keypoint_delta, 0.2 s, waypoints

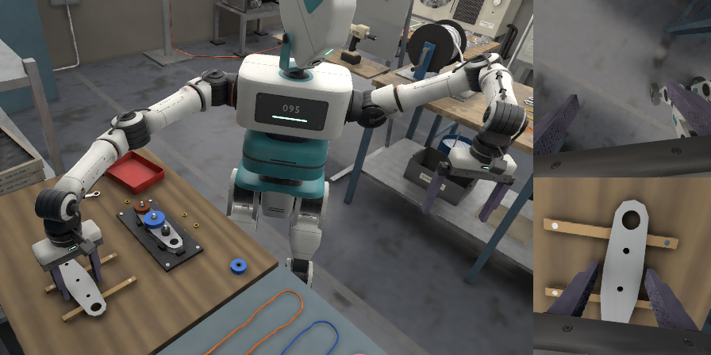R -369 821 589, 0 100 0, -72 0 -69, 68. L 517 604 703, 0 100 0, -99 0 11, 128. Base. Camera 845, 6 61 79, 100 -9 0

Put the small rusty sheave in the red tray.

R502484509501500499501500499 L500500500 B500500500
